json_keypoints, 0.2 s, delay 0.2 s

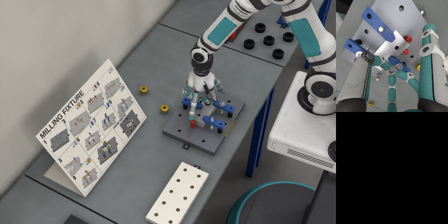R 482 13 113, 1 -1 -100, 97 -24 1, 20, tips 0 -18 132, 99 -32 140, 11 15 132, -10 14 132, -89 -29 145. Base. Camera 18 1176 1497, 30 -58 -76, -90 -44 -2
{"arm": {"points": [480.7, 13.5, 233.2, 462.3, 17.6, 113.0, 501.1, 8.1, 113.4], "thumb": [0.0, -18.2, 132.1], "index": [99.4, -32.3, 140.3], "middle": [10.7, 14.8, 132.3], "ring": [-10.2, 14.4, 132.0], "little": [-88.8, -29.3, 145.2]}, "base": [0.0, 0.0, 0.000]}

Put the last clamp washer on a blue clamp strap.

{"arm": {"points": [417.7, 58.9, 228.8, 406.9, 65.3, 108.8, 429.2, 53.1, 108.8], "thumb": [0.0, -11.8, 127.9], "index": [100.0, -32.5, 140.1], "middle": [7.3, 9.6, 128.9], "ring": [-6.2, 11.4, 129.0], "little": [-88.7, -29.3, 145.3]}}
